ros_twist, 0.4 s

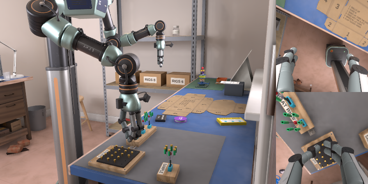R 298 -534 68, 0 1 -100, 67 -74 -1, 8, tips 0 -13 145, 12 12 146, -12 12 147. L 420 312 209, 0 0 -100, 0 -100 0, 126, tips 0 75 145, 12 -74 147, -12 -74 147. Base. Camera 383 -1301 389, -7 97 -22, 100 6 -3

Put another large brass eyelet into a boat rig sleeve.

right_twist: {linear: {x: -0.001, y: -0.006, z: -0.029}, angular: {x: 0.00, y: 0.00, z: 0.00}}
right_gripper: {position: 0.008}
right_thumb: {thumb_x: 0.000, thumb_y: 0.000, thumb_z: 0.000}
right_index: {index_x: 0.000, index_y: 0.000, index_z: 0.000}
right_middle: {middle_x: 0.000, middle_y: 0.000, middle_z: 0.000}
left_twist: {linear: {x: 0.000, y: 0.000, z: 0.000}, angular: {x: 0.00, y: 0.00, z: 0.00}}
left_gripper: {position: 0.126}
left_thumb: {thumb_x: 0.000, thumb_y: 0.000, thumb_z: 0.000}
left_index: {index_x: 0.000, index_y: 0.000, index_z: 0.000}
left_middle: {middle_x: 0.000, middle_y: 0.000, middle_z: 0.000}
cmd_vel: {linear: {x: 0.000, y: 0.000}, angular: {z: 0.000}}
